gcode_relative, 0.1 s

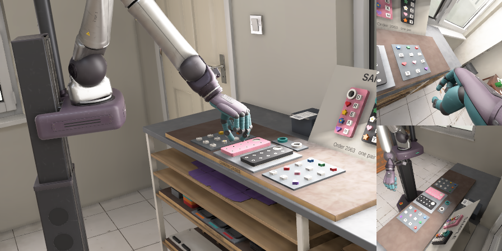R 459 -258 174, 0 1 -100, 83 -56 -1, 8, tips 16 29 122, 17 61 123, 6 44 73, -10 40 65, -22 39 59. Base. Camera 145 -1604 639, 12 95 -29, 98 -16 -10

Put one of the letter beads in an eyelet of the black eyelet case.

G91 G1 X11.0 Y3.7 Z-10.2 A0.2 B0.0 C-3.0 S0.0
M100 (thumb) -0.2 -2.5 0.5
M100 (index) -0.5 2.3 0.8
